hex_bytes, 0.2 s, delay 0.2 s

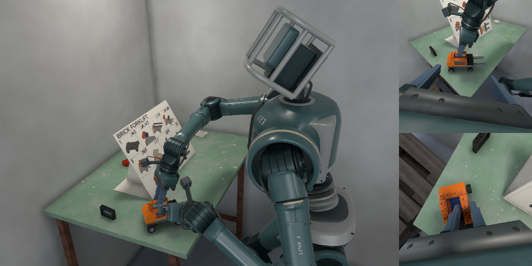R -166 722 978, -32 94 -12, -36 -1 93, 25. L -75 631 810, -30 49 82, 95 20 23, 110. Base. Camera 802, -1 43 90, 100 3 0

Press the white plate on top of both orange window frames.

845803745800800800C6A800800800800800800000800800800
